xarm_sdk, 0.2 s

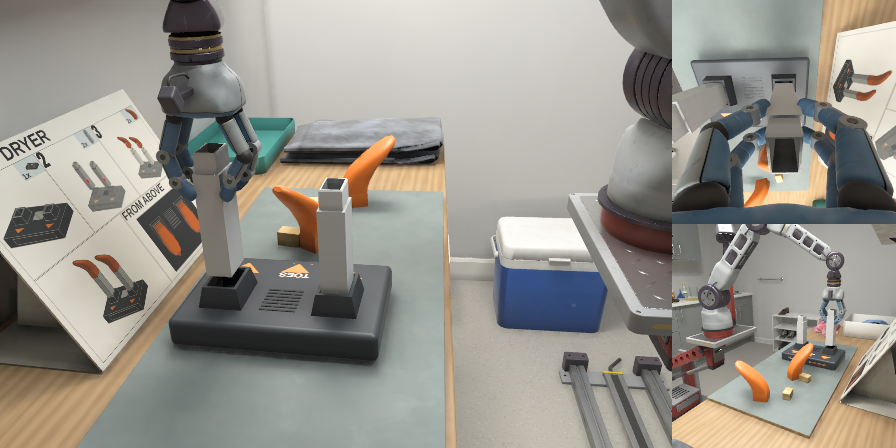R 854 138 215, 0 1 -100, 100 -3 0, 28, tips 19 -21 146, 18 22 146, -18 22 146, -18 -22 146. Base. Camera 594 792 473, 15 -89 -42, -99 -15 -4
arm.set_servo_cartesian([853.6, 137.9, 214.6, 179.9, -0.3, 88.1])
arm.set_gripper_position(186)
arm.move_thumb(18.9, -21.4, 146.2)
arm.move_index(18.4, 22.3, 146.2)
arm.move_middle(-18.4, 22.1, 146.3)
arm.move_ring(-18.4, -21.6, 146.0)
base.move(0.0, 0.0, 0.0)

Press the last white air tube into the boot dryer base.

arm.set_servo_cartesian([853.6, 137.9, 208.2, 179.9, -0.3, 88.1])
arm.set_gripper_position(88)
arm.move_thumb(18.8, 0.5, 136.8)
arm.move_index(18.4, -9.3, 131.6)
arm.move_middle(-18.4, -10.3, 131.7)
arm.move_ring(-18.4, 10.4, 131.6)
